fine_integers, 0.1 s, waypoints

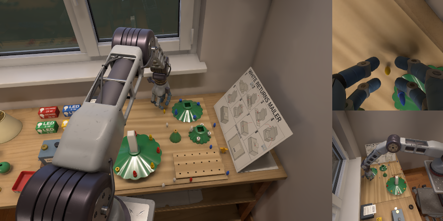R 898 -55 76, 0 0 -100, 84 -55 0, 22, tips 19 -19 146, 18 19 147, -18 19 147, -18 -19 147. Base. Camera 68 -199 908, 68 10 -73, 12 -99 -2
89756,-5501,7626,-27640,-14898,58,2162,1862,-1904,14646,1842,1858,14691,-1842,1882,14658,-1842,-1898,14659,0,0,0

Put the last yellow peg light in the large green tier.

89761,-5466,7601,-27685,-14882,17,2171,1863,-1911,14644,1842,1867,14686,-1842,1950,14653,-1842,-1870,14654,15,-42,-5
